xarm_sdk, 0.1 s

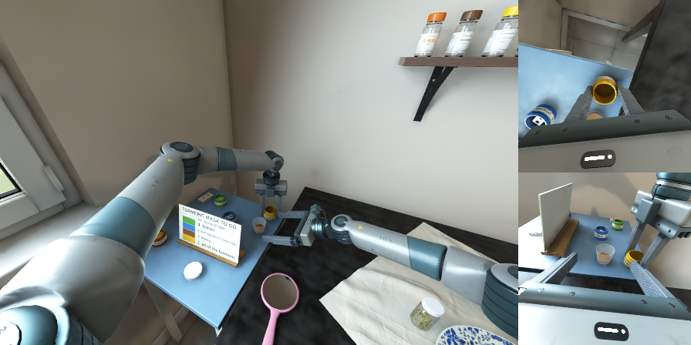R 639 254 57, 1 91 -41, 100 -1 0, 128. L 735 315 20, 0 0 -100, 38 -93 0, 57. Base. Camera 136 45 617, 76 41 -51, 48 -88 0
right.set_servo_cartesian([639.0, 254.4, 57.0, -180.0, -65.8, 89.2])
right.set_gripper_position(850)
left.set_servo_cartesian([735.5, 315.4, 19.8, 179.8, 0.1, 22.2])
left.set_gripper_position(378)
base.move(0.0, 0.0, 0.0)

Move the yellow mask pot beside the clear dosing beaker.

right.set_servo_cartesian([639.0, 254.4, 56.9, -179.9, -65.8, 89.2])
left.set_servo_cartesian([734.8, 315.2, 19.4, 179.8, 0.1, 22.2])
left.set_gripper_position(504)
base.move(-0.1, 0.0, 0.0)
